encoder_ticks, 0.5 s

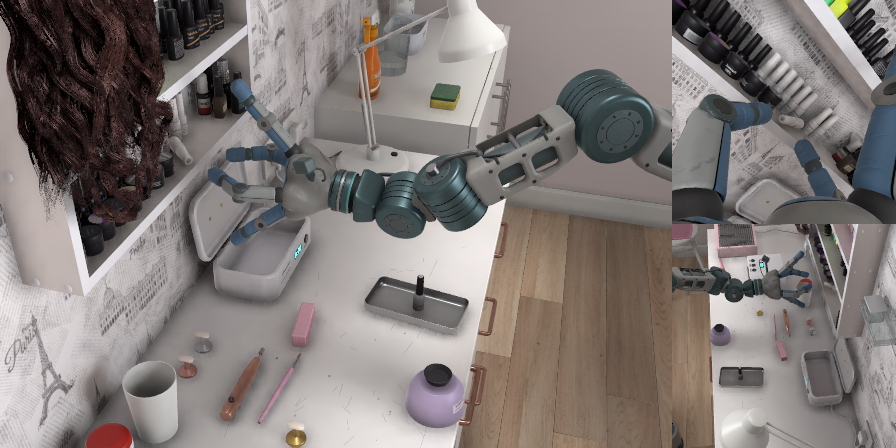R joints -20 -50 57 70 32 -37 109, 600 680 1084, 71 70 7, 71 -71 0, 41, tips 0 -30 158, 124 0 138, 0 30 158, -124 0 138. Torso joints 577. Camera -322 1008 1612, 74 -40 -54, -48 -88 1
1820,1475,2695,2845,2416,1628,3287,41,0,-30,158,124,0,138,0,30,158,-124,0,138,577

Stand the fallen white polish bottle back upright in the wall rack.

1780,1541,2734,2761,2367,1662,3244,41,0,-30,158,123,0,138,0,30,158,-124,0,139,577
